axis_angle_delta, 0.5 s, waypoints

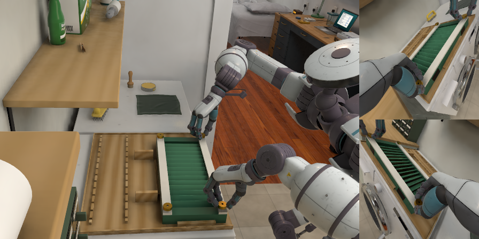R 571 -168 80, 3 2 -100, 88 47 4, 19, tips 20 38 153, 33 78 155, 9 77 154. L 578 245 83, 3 -1 -100, -84 54 -3, 18, tips 24 -40 153, 33 -76 153, 9 -80 154. Base. Camera 873 1059 825, -14 -87 -48, -99 13 7

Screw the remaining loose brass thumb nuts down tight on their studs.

right position: 0.1 0.3 0.1; rotation: -0.01 0.00 -1.00 46.2; gripper: 0.5; thumb: 0.3 0.7 -0.1; index: 0.0 -0.3 -0.1; middle: 0.0 -0.2 -0.1
left position: 0.3 0.1 0.0; rotation: -0.02 0.01 -1.00 41.9; gripper: 0.4; thumb: -0.4 -0.7 -0.2; index: 0.0 0.0 0.0; middle: 0.0 0.4 -0.1
base: 0.0 0.0 0.0
